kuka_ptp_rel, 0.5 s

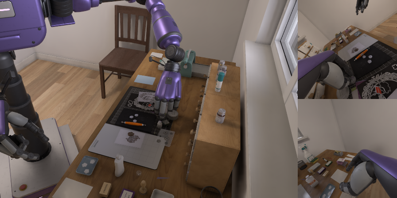R joints 88 16 -114 128 -164 90 -7, 619 76 921, 36 64 -68, 85 -52 -4, 37, tips 27 38 218, 26 126 219, 11 76 130, -17 70 116, -37 68 104. L joints 69 96 -94 103 121 -35 -57, 532 715 802, 0 0 -100, -76 65 0, 6, tips 26 -66 218, 42 -94 220, 11 -102 219, -17 -74 100, -38 -72 91. Torso joints 479. Camera 1391 147 1684, -69 39 -61, 47 88 4

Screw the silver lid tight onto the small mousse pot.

R: GRIP(36.7)
L: PTP_REL {A1 0.00, A2 -0.03, A3 0.00, A4 -0.05, A5 0.04, A6 -0.02, A7 -0.04}
L: GRIP(23.2)
L: SET_thumb({thumb_x -0.3, thumb_y 11.8, thumb_z 1.2})
L: SET_index({index_x -0.3, index_y -10.2, index_z -0.1})
L: SET_middle({middle_x 0.0, middle_y -5.2, middle_z 1.3})
L: SET_ring({ring_x 0.3, ring_y 4.0, ring_z 11.7})
L: SET_little({little_x -0.3, little_y 2.6, little_z 10.1})
